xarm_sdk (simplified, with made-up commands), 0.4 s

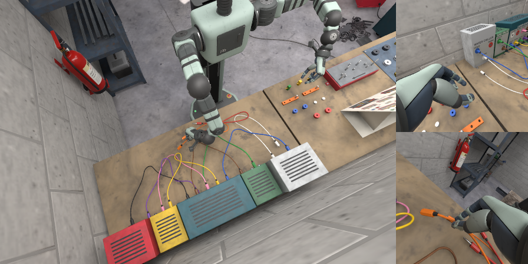R 388 -377 97, 1 -34 -94, -99 -15 4, 0, tips 13 32 106, 14 45 106, 5 38 53, -8 36 47. L 415 292 251, -5 -59 -81, -100 9 -1, 12, tips 12 -22 104, 13 -57 105, 6 -36 62, -8 -34 55. Base. Camera 745 -391 1092, -35 8 -93, 41 91 -8
right.set_servo_cartesian([387.7, -376.8, 96.8, 177.5, -20.0, -80.8])
right.set_gripper_position(0)
right.move_thumb(12.6, 31.7, 105.6)
right.move_index(13.6, 45.2, 106.0)
right.move_middle(5.5, 37.7, 52.9)
right.move_ring(-8.3, 36.2, 46.7)
left.set_servo_cartesian([414.8, 292.1, 251.4, -179.6, -36.1, -95.3])
left.set_gripper_position(129)
left.move_thumb(12.2, -21.8, 104.4)
left.move_index(12.7, -56.9, 105.3)
left.move_middle(5.6, -36.4, 61.8)
left.move_ring(-8.2, -33.8, 55.1)
base.move(0.0, 0.0, 0.0)

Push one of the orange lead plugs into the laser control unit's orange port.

right.set_servo_cartesian([378.0, -385.5, 50.8, 177.3, -20.1, -86.7])
right.move_thumb(13.9, 51.6, 98.0)
right.move_index(17.1, 26.2, 98.0)
right.move_middle(5.5, 37.8, 52.8)
right.move_ring(-8.3, 36.2, 46.6)
left.set_servo_cartesian([414.8, 291.8, 251.4, -179.7, -36.1, -95.3])
left.set_gripper_position(131)
left.move_thumb(12.0, -21.5, 104.4)
left.move_index(12.6, -56.6, 105.3)
left.move_middle(5.6, -36.5, 62.0)
left.move_ring(-8.4, -34.3, 54.7)
